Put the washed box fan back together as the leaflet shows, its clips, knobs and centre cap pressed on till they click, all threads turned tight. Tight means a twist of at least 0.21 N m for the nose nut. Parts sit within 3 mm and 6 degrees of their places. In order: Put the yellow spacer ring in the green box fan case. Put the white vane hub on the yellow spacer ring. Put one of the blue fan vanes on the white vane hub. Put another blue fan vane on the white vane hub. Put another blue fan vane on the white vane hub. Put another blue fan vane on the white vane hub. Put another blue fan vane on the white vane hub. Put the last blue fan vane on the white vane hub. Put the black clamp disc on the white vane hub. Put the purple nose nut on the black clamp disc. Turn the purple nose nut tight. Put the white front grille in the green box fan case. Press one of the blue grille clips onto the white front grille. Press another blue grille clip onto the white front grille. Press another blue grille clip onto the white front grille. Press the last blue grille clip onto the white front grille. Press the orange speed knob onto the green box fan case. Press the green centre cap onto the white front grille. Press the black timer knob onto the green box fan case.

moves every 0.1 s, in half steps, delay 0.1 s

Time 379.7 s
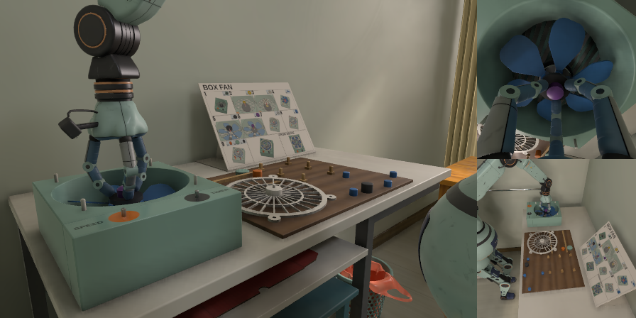C513 R449544385499600500445499584033t500476646i521512646m479512646e512425365

R502510500498514500500
R502510500500516500500
R502510500500516498500
R500510500500514498500i499498499
hold
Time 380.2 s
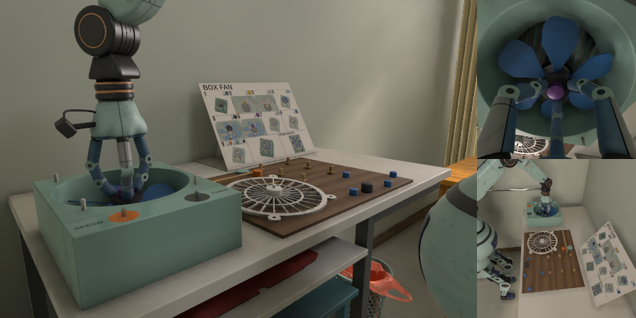C513 R449544385500600500457500590034t500476646i522516648m480513646e512425365

Ri499497499
Rt500500501
Rm497498502
R500510498500502500500
R500510498500508500500m496498502
R500510498500512500500m496498501
R500510498500514500500
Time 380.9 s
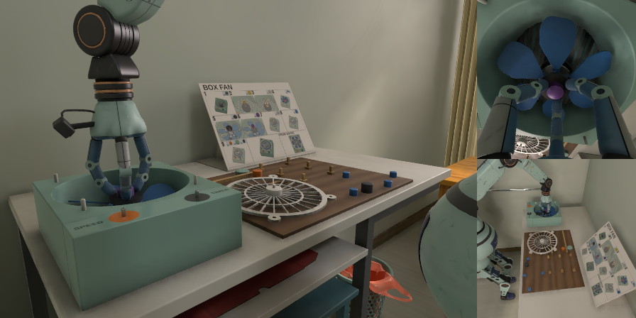C513 R449544385500600500460500592032t500476647i522513647m480512647e512425365

R502510498500514500500
R502510498500516500500t500498501m496499501
R500510500500516500500i498499499
R500510500500514500500
R500510498500514500500i497499499m496500501
